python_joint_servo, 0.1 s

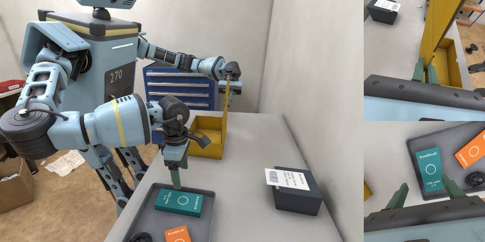R joints 66 60 -60 102 70 -88 37, 459 -361 110, 5 1 -100, 0 -100 -1, 79. L joints 77 28 -63 64 116 -70 -73, 571 84 174, -8 -82 -57, -100 7 3, 6. Torso joints 489. Base. Camera 595 -809 518, -24 87 -44, 97 25 -5
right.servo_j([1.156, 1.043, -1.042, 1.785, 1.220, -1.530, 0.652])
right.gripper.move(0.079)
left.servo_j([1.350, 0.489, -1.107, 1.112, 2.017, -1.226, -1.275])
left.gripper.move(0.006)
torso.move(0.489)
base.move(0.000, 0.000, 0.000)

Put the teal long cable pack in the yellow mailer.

right.servo_j([1.104, 1.023, -1.064, 1.678, 1.203, -1.473, 0.573])
left.servo_j([1.348, 0.489, -1.106, 1.111, 2.020, -1.227, -1.277])
left.gripper.move(0.000)
